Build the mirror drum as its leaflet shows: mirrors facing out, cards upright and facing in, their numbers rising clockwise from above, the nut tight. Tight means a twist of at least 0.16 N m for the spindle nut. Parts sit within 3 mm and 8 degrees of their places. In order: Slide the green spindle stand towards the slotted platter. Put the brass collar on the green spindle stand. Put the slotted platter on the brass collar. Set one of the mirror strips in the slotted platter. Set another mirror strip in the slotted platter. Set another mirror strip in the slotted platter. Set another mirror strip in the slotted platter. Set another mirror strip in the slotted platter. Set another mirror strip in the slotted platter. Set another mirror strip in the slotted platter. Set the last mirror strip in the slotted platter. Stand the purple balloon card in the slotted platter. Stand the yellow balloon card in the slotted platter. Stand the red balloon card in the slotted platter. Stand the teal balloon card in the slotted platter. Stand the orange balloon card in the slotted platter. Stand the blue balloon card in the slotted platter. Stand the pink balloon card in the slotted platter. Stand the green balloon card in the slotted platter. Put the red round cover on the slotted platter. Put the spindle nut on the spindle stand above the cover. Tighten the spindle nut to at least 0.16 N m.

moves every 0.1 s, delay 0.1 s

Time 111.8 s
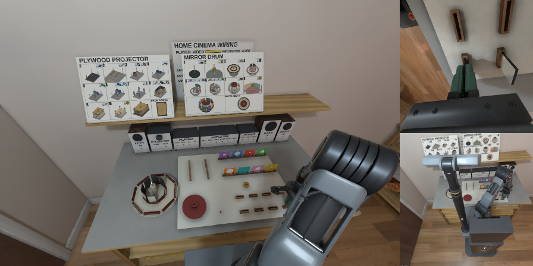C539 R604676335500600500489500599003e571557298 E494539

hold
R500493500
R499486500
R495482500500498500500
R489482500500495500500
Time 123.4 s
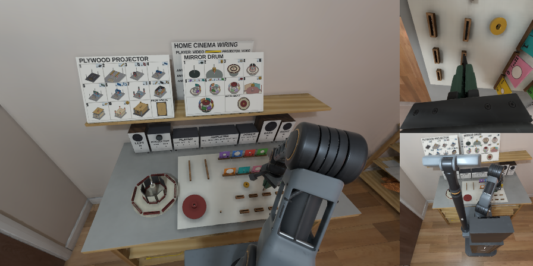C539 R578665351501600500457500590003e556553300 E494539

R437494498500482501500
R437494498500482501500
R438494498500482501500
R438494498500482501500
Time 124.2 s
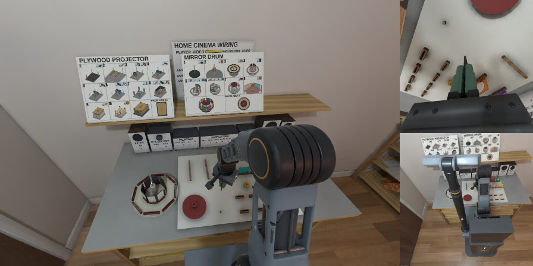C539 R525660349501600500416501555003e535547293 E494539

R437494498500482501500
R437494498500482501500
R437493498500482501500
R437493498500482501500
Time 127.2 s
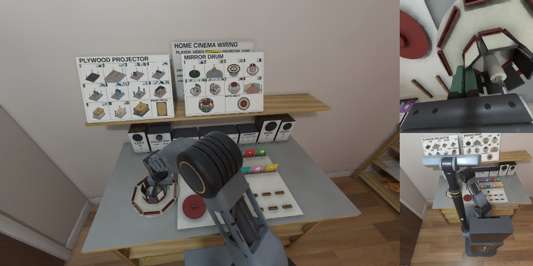C539 R459663347500600506400500493003e505558298 E494539

R500503502496500500500
R500503502497500500500
R500503501
hold
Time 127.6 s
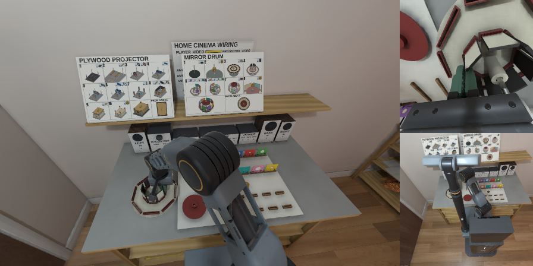C539 R459664347500600500400500493003e504560300 E494539

hold
hold
hold
hold
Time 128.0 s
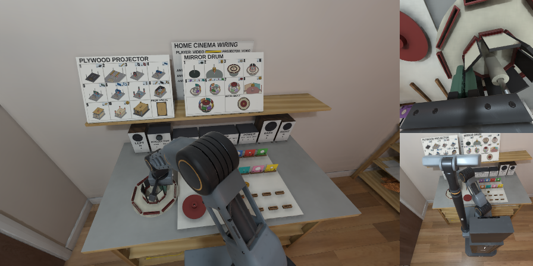C539 R459664348500600500400500493003e504560300 E494539

hold
R500501500500500500514
R500501500500500500513
hold
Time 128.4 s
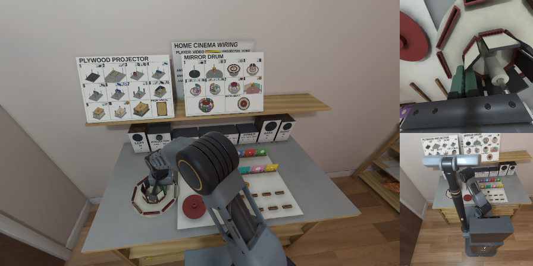C539 R459664348500600500400500493007e504560300 E494539

hold
R500498500
R501491500
R501483500
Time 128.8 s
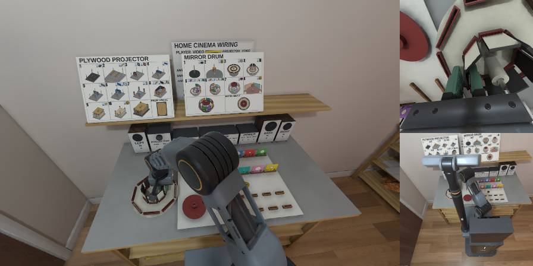C539 R459663347500600500400500493016e505559299 E494539

R503479502500504500500
R507478506500510500522
R518483513500516500500
R530490521501520500500
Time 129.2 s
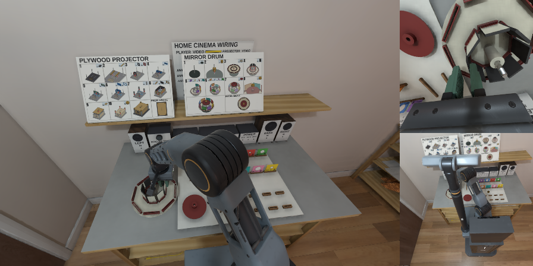C539 R463655350500600501400500506016e509556298 E494539

R540499529501523500500
R546504533501525501500
R549506535501526501500
R549506535501526500500
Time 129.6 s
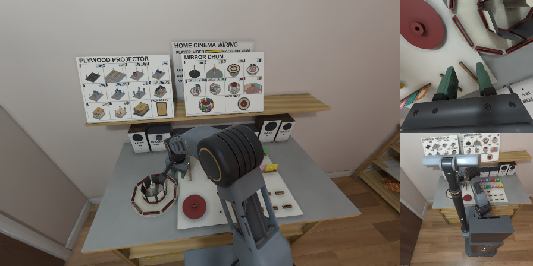C539 R479655362499600502407499537038e515556301 E494539

R548507535501525500500
R549507535502525501500
R549507535502525501500
R549506535501525501500
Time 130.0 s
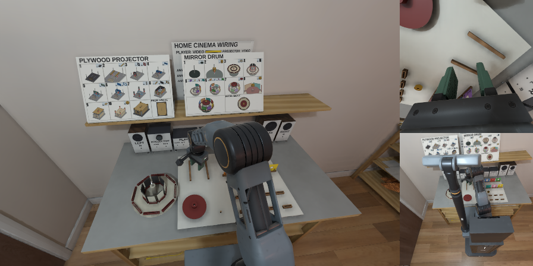C539 R503658379499600504431496572038e524559311 E494539

R549507535501526501500
R549507535501526501500
R547507534502525501500
R546507533502524501500
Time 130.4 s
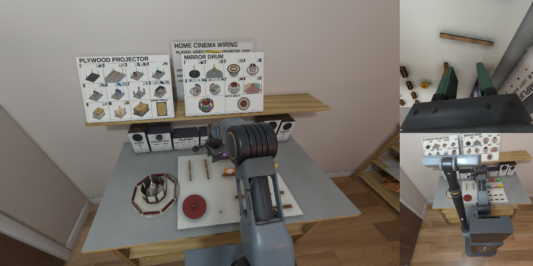C539 R524661394499600505463494593038e533566319 E494539

R540507529501520501500
R532509523501516500500
R521511516501511500500
R511512509501506500500
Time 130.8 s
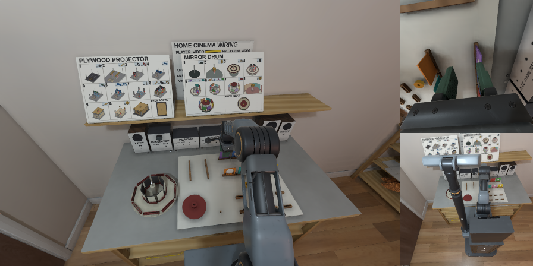C539 R538665404499600507487493599038e539573326 E494539

R504508504500503500500
hold
hold
hold
hold
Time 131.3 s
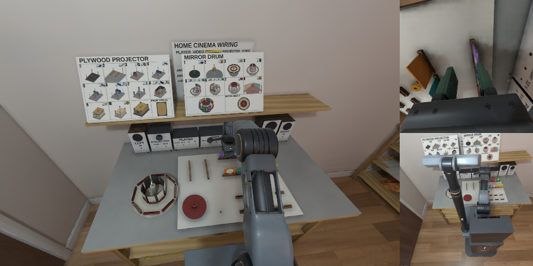C539 R539667405499600507490493599038e539575327 E494539

B504500500
B513500500
B520500500
B518500500
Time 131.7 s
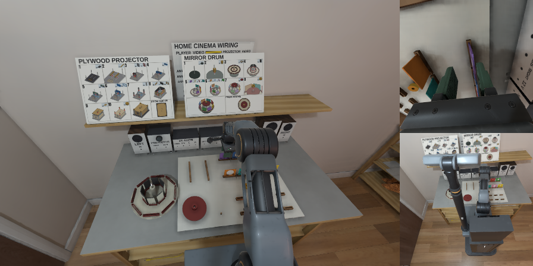C539 R539667405499600507490493599038e539575326 E494539

hold
hold
hold
hold
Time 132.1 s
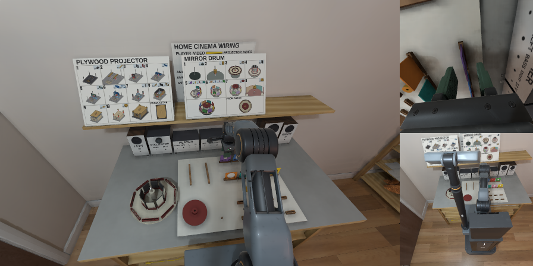C539 R539667405499600507489493599038e539575328 E494539

R500508500499500500492
R501515499499500500482
R501523500498500500500
R502525499496500500500
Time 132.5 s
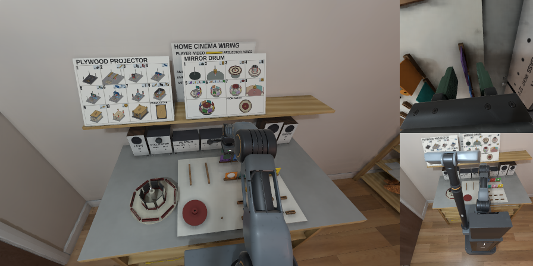C539 R539673404499600505490495599038e539578330 E494539

R502522499496500499500
R501518499497500499500
R500510499
R500503500499500500500
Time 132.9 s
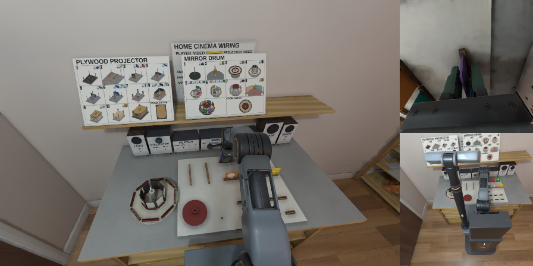C539 R539680404500600500489500599020e539583333 E494539

hold
R500500500500500500480
hold
hold
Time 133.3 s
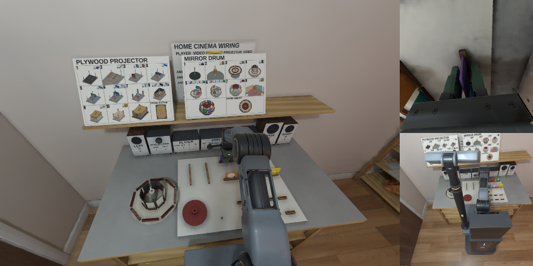C539 R539680404500600500489500599014e539584333 E494539

hold
hold
hold
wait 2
R500493500
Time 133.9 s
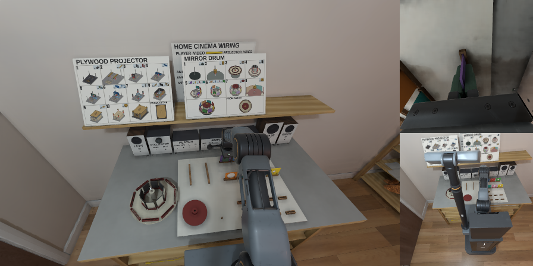C539 R539680404500600500489500599002e539584333 E494539

R500486500500501500500
R500484500500504500500
R498486498500508500500
R493487492500514500500
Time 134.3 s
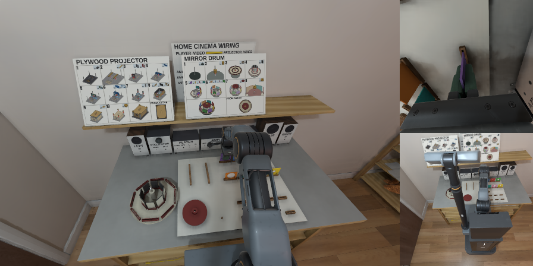C539 R539675404500600500494500600002e539580331 E494539

R487488485499520501500
R478490476499525501500
R472492469499528501500
R468492465499529500500
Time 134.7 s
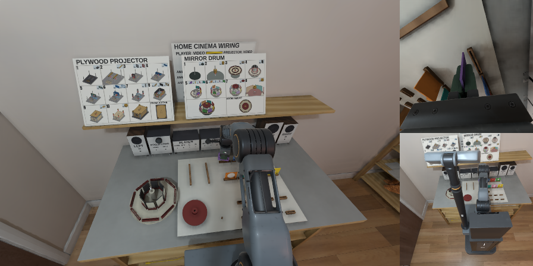C539 R532670396499600499525501597002e535571325 E494539

R467492464498529500500
R468493464498528501500
R467493464499529501500
R467493464499529500500
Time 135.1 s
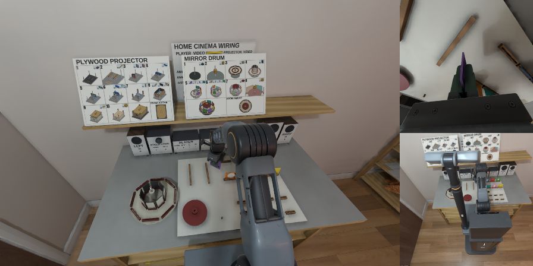C539 R520667383499600498559502581002e531564318 E494539

R467493464498529500500
R467493464498529501500
R467493464498529501500
R467493463498529500500
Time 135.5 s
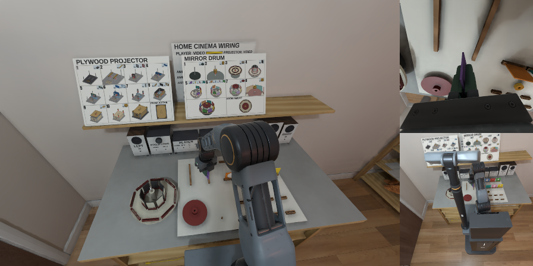C539 R506664367498600497587503548002e525557308 E494539

R468493464498529500500
R467493464498529500500
R467493464498529500500
R467493464498529500500
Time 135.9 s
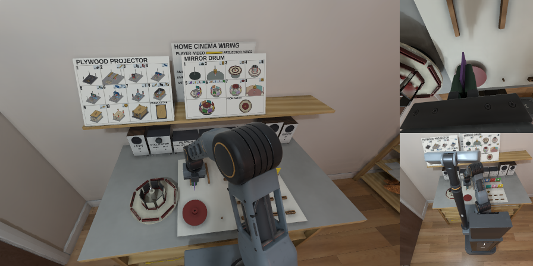C539 R490661350497600496600503501002e520551297 E494539

R467493464498529500500
R467493464498529500500
R467494465498528500500
R471495469498525500500
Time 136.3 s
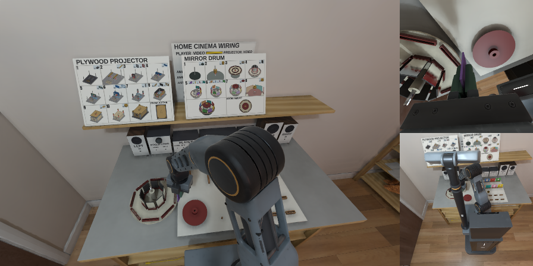C539 R476658334496600496591502459002e517549288 E494539

R476499474498521500500
R483504482498515500500
R490508490499508500500
R496507497
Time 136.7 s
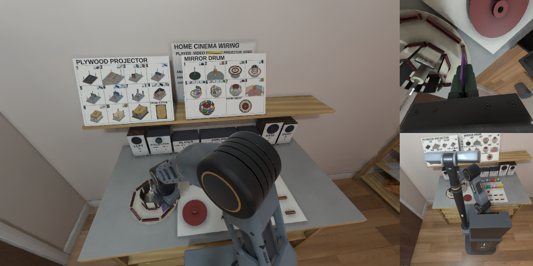C539 R467658324496600494577500436002e514549286 E494539

R499503499500501500500
R500500500
hold
R500501501
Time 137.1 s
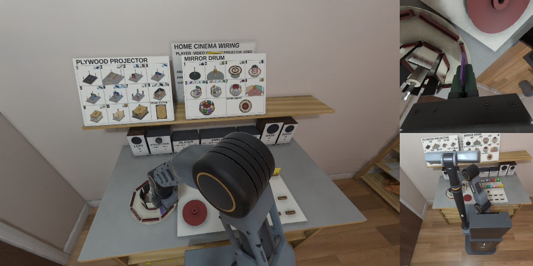C539 R467660324496600495576500435002e513549286 E494539

R499507502
R498514502
R499513502
R500508500
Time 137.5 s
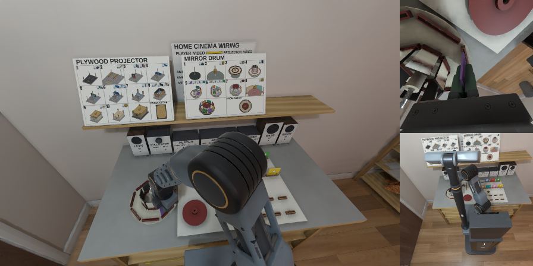C539 R466664324496600494576499435002e511551288 E494539

R500505500
R500504500
R501503501
R501502501501500500500
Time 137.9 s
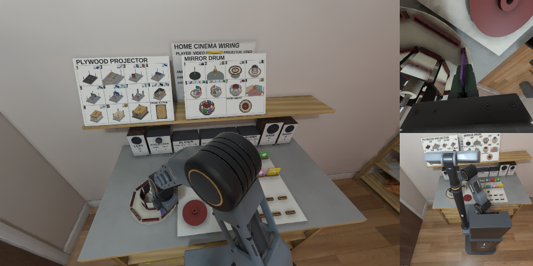C539 R466666324496600495576500435002e510552290 E494539

R500503501502500499500
R499503500503500497500
R499503499504500497500
R499503499503500498500
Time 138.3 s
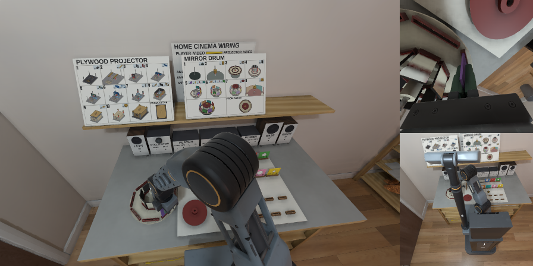C539 R466667324499600498576499435002e509552290 E494539

R500503500
R500502500
hold
hold
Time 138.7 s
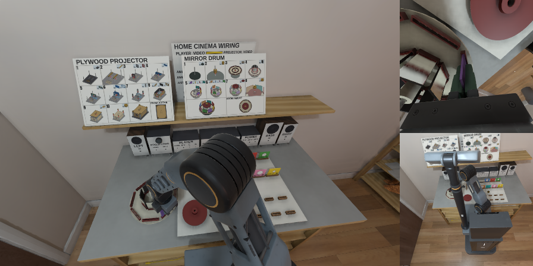C539 R466668324500600500576500435002e508553289 E494539

hold
R500500500500500500514
R500500500500500500513
hold
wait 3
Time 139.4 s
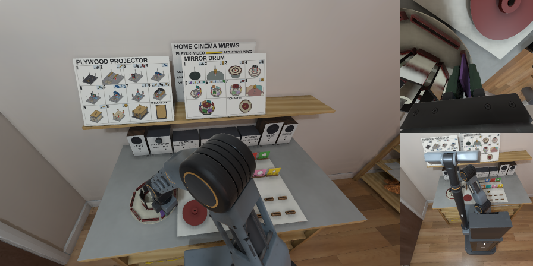C539 R466668324500600500576500435015e508553289 E494539

R500499500
R500491500
R500482500
R501475500501499500500
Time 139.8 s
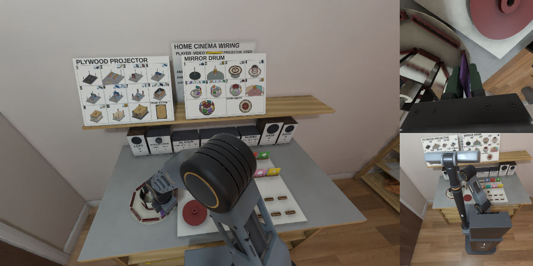C539 R466667324500600499576500435015e509552289 E494539

R502472501500497500500
R507475503500490499500
R515480506500483499521
R531488512500478500500
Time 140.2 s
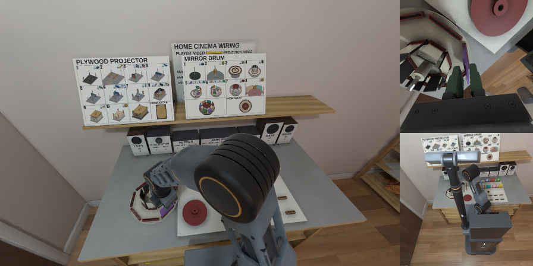C539 R468655325500600500582500443015e517547283 E494539

R545495518500474500500
R553501521500473499500
R556504523500472499500
R558505523500472499500
